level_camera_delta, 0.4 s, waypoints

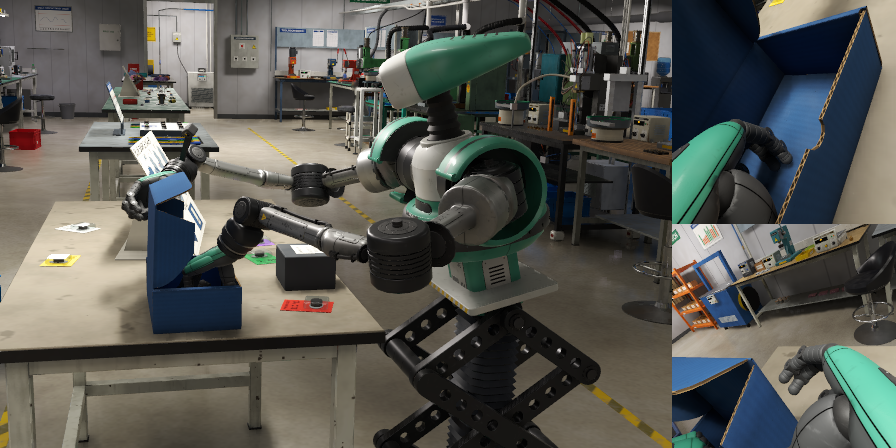R -348 324 1619, 32 48 -81, -92 -4 -39, 64, tips 15 4 124, 24 85 122, 6 81 123, -10 41 61, -22 40 56. L -223 477 1480, 0 100 0, 92 0 -40, 52, tips 15 -14 124, 24 -80 125, 6 -81 125, -10 -40 66, -22 -39 59. Base. Camera 494, 1 20 98, 100 -3 0

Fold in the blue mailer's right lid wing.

R512503563518494504508t500498500i500502503m500508502r500500503l501500501 L500444500500500500497t501499500i500500501m501500501r500500500l500500499 B500500500
